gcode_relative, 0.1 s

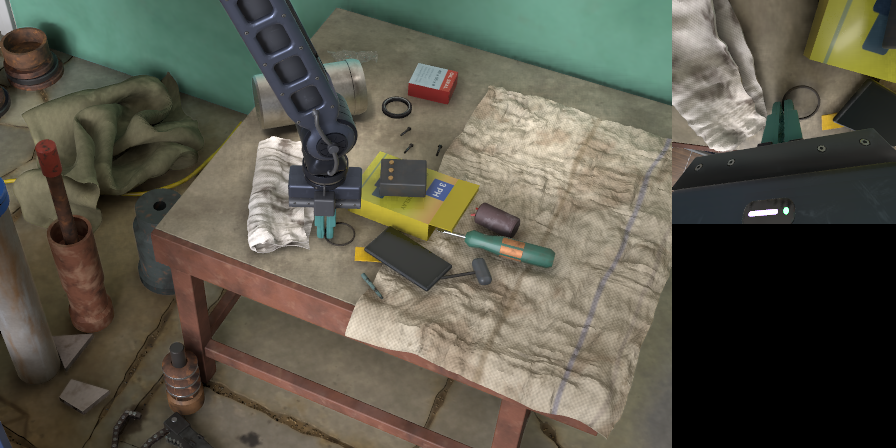R 883 -162 16, 0 0 -100, 74 -67 0, 4. Camera 172 -1022 1246, 44 51 -74, 76 -65 0

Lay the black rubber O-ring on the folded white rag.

G91 G1 X0.1 Y2.0 Z9.4 A0.0 B0.0 C0.0 S0.0
